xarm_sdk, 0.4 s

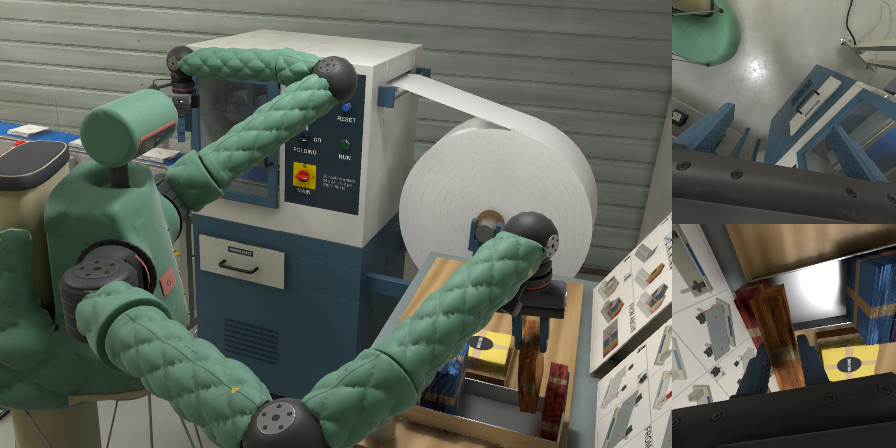R 844 -348 201, 18 9 -98, -91 40 -13, 31. L 80 647 283, 0 0 -100, 0 100 0, 110. Base. Camera 452 -1373 837, 4 92 -38, 100 -3 4
right.set_servo_cartesian([843.6, -348.0, 201.1, -172.4, 8.9, -112.4])
right.set_gripper_position(239)
left.set_servo_cartesian([80.0, 647.4, 283.4, -180.0, -0.1, 180.0])
left.set_gripper_position(850)
base.move(0.0, 0.0, 0.0)

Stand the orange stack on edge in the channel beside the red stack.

right.set_servo_cartesian([843.4, -347.3, 181.0, -172.5, 9.0, -112.4])
right.set_gripper_position(202)
left.set_servo_cartesian([79.8, 647.4, 283.4, -179.9, -0.1, 180.0])
